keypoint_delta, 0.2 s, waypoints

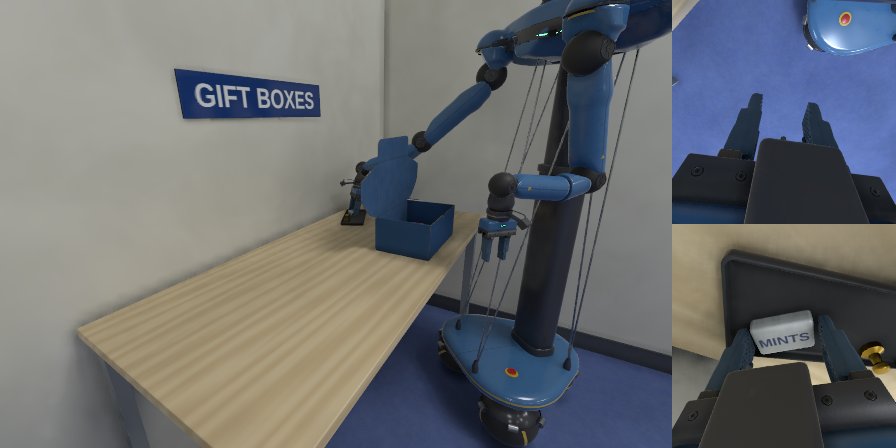R 77 447 1593, -23 97 -6, 25 0 -97, 69. L 476 414 893, 0 100 0, 99 0 17, 44. Base. Camera 471, -1 31 95, 100 4 0

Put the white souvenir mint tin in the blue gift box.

R501503500503498480493499520 L500500500 B500500500
